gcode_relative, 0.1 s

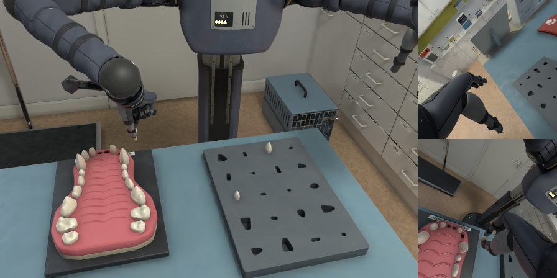R 415 -262 137, 0 1 -100, -99 11 0, 0, tips 15 36 125, 16 58 126, 6 44 64, -10 41 58, -21 41 52. L 546 274 324, 0 0 -100, -100 0 0, 96, tips 15 12 123, 21 -106 124, 4 -106 125, -13 -107 122, -28 -104 102. Base. Camera 1133 -159 682, -77 8 -63, 8 100 2

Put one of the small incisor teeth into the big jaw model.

T1 G91 G1 X-3.7 Y-19.7 Z-0.2 A0.0 B0.0 C4.6 S0.0
